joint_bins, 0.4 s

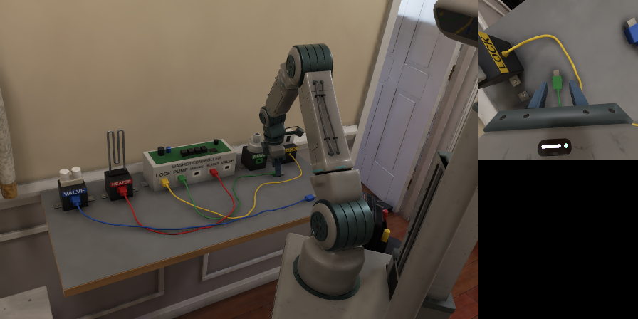R joints 57 38 -9 103 -14 36 107, 248 -493 35, -18 -16 -97, -35 93 -9, 43. Torso joints 520. Base. Camera 186 769 779, 14 -85 -50, -97 -21 10

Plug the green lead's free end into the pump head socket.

133 133 132 128 124 122 131 99 128 128 128 128
